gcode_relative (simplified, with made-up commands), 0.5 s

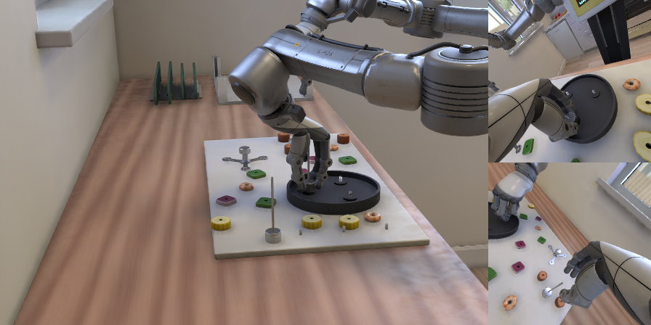R 608 -360 141, 0 0 -100, 92 39 -1, 32, tips 15 27 134, 26 75 135, 7 75 135, -11 44 72. L 632 -40 44, 2 0 -100, 79 61 1, 16, tips 16 -34 134, 26 -67 135, 6 -66 135, -11 -46 60. Base. Camera 824 1085 473, -7 -94 -32, -100 8 -3

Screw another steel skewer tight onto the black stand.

T1 G91 G1 X-0.1 Y0.3 Z0.2 A0.0 B0.0 C0.0 S32.1
T2 G91 G1 X-0.3 Y-0.8 Z-0.1 A-0.1 B0.2 C-17.8 S17.0
T2 M100 (thumb) -1.8 21.9 7.6
T2 M100 (index) 1.8 -12.2 3.8
T2 M100 (middle) 0.3 -10.6 3.9
